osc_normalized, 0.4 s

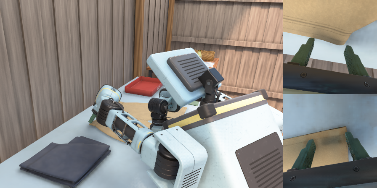R 355 64 29, -12 -8 -99, -58 81 0, 61. L 784 228 33, 41 30 -86, -57 82 1, 61. Base. Camera -366 691 636, 77 -53 -34, -56 -83 4

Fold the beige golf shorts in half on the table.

[-0.005, -0.002, -0.069, 0.000, 0.000, 0.000, -0.11, 0.034, 0.003, -0.092, 0.006, -0.008, -0.011, -0.11, 0.000, 0.000, 0.000]
